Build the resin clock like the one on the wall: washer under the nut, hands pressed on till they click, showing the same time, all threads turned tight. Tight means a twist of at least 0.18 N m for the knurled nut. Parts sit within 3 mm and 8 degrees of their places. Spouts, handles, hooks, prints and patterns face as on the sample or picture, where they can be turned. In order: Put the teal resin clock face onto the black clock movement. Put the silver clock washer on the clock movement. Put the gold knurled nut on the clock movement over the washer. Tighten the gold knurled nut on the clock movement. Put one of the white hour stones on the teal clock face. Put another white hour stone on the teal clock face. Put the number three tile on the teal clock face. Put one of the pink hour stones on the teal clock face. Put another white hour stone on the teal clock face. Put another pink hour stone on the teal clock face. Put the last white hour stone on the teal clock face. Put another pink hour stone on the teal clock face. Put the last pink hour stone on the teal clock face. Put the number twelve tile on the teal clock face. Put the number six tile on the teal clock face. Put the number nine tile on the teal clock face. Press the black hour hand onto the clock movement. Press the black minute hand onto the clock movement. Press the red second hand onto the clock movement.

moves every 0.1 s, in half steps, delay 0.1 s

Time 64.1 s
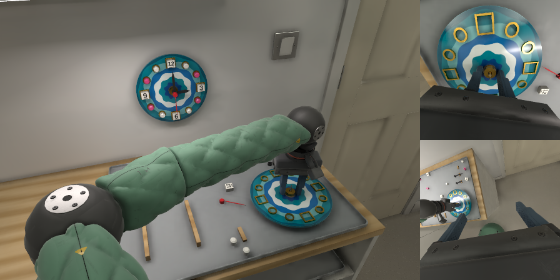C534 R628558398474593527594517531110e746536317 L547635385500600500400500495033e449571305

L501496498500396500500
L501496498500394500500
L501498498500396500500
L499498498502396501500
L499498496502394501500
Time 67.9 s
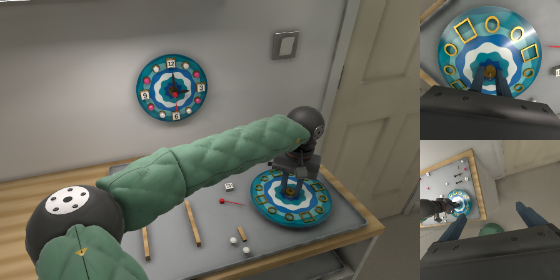C534 R628558398474593527594517531110e746536317 L547635385500600500414500550025e449571305

L499498498500604500500
L501498498500604500500
L501498498502588501500
L501498498500562500500
L499498498500544500500
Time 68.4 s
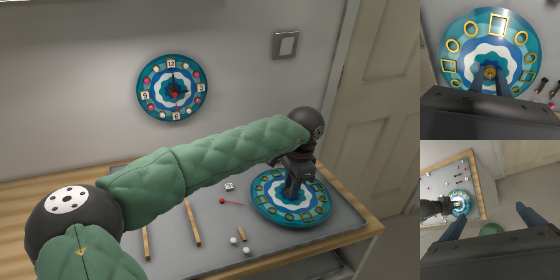C534 R628558398474593527594517531110e746536317 L548635385500600500492500600025e449571305

L499498498502540501500
L499498498500540500500
L499498498500540500500
L501498498500538500500
L501498498500538500500
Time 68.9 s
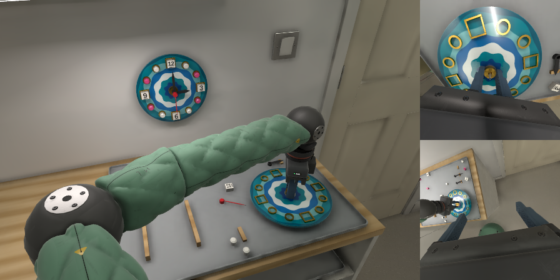C534 R628558398474593527594517531110e746536317 L548635385500600500526500596025e449571305

L501498498500540500500
L499498498500538500500e510500507
L499498496500538500500
L499496496500538500500
L499496498500540500500
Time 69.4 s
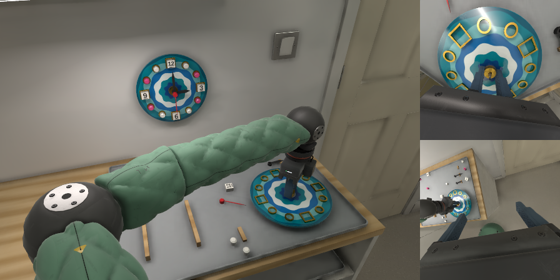C534 R628558398474593527594517531110e746536317 L548635385500600500559500581025e449570305

L499496498500540500500
L501496498500540500500
L501496498500538500500
L501496498500532500500
L499496496500522500500
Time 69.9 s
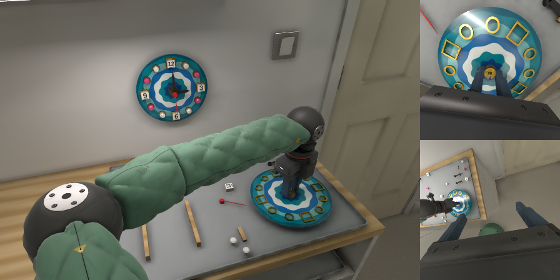C534 R628558398474593527594517531110e746536317 L548635385500600500586500552025e449570305

L499496498500490500500
hold
hold
hold
hold
L501496498500514500500
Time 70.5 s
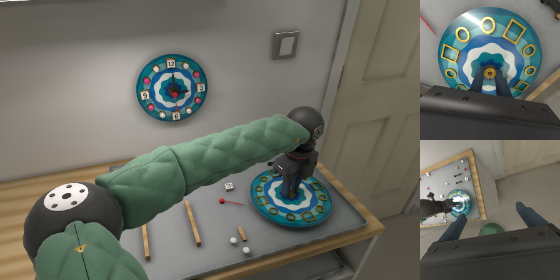C534 R628558398474593527594517531110e746536317 L547635385500600500585500553025e449570305

L501496498500528500500
L499496496500534500500
L499496496500534500500
L499496498500522500500
hold
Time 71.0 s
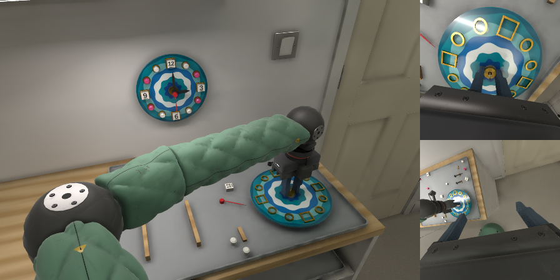C534 R628558398474593527594517531110e746536317 L548635385500600500594500534025e449570305

hold
L499496498502502501510
hold
hold
L501498496500502500500
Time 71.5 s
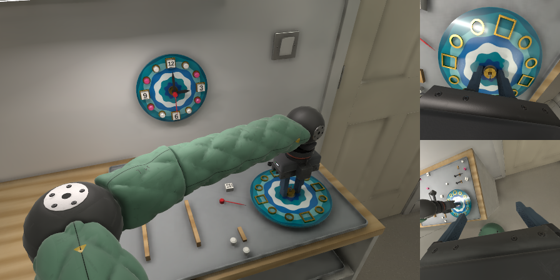C534 R628558398474593527594517531110e746536317 L547635385500600500595500531035e449570305

hold
hold
L499496498
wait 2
L498486499
L493476504
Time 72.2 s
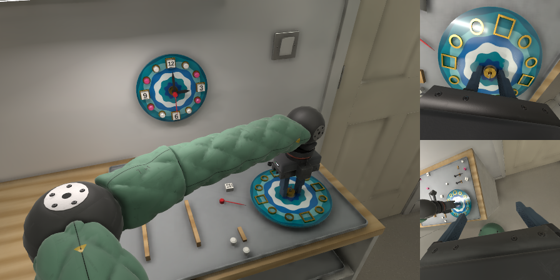C534 R628558398474593527594517531110e746536317 L547634385500600500595500530035e449569305

L475476528
L456482552500500500491
L442490571
L434494583
L434498585
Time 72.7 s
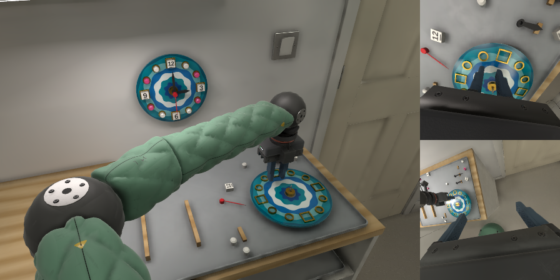C534 R628558398474593527594517531110e746535317 L538631398500600500595500530026e450568306

L432500582
L439504574502502501500
L448506564
L462510543
L481510522
